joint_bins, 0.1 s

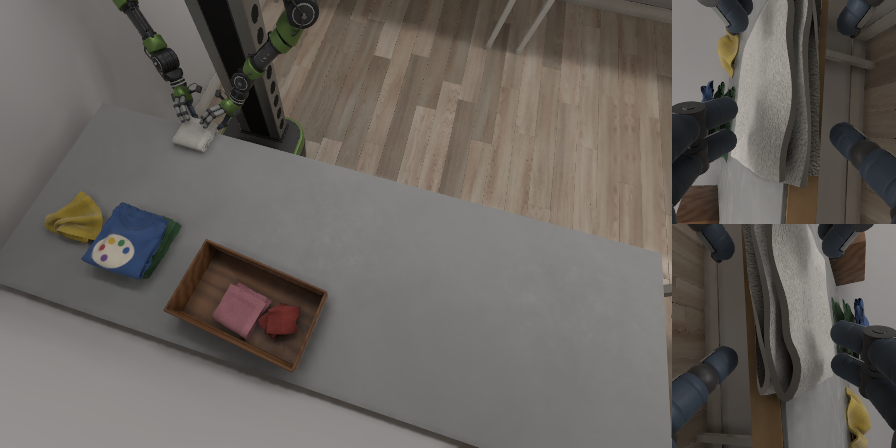R joints -53 -33 82 -21 -15 44, 275 -52 787, 81 53 -26, 31 0 95, 60, tips 0 -39 145, 12 38 146, -12 38 146. L joints -61 -31 82 -31 -19 59, 276 34 788, 81 -53 -26, -31 0 -95, 60, tips 0 39 145, 12 -37 146, -12 -38 146. Torso joints 757. Base. Camera 894 734 1835, -33 -9 -94, -28 96 1

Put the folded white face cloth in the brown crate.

133 129 128 138 129 115 121 128 128 128 128 128 128 128 128 128 135 128 128 138 131 113 121 128 128 128 128 128 128 128 128 128 128 128 128 128
